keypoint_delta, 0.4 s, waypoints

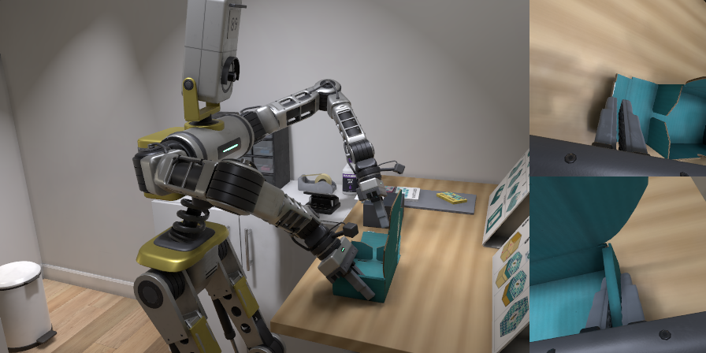R 206 566 944, 66 70 -28, -40 0 -92, 9. L 304 523 1216, 23 85 -47, -38 -37 -85, 5. Base. Camera 1450, -1 29 96, 100 4 0

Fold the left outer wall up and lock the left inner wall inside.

R500503499500499495503499503 L519541507483501497479500488 B500500500
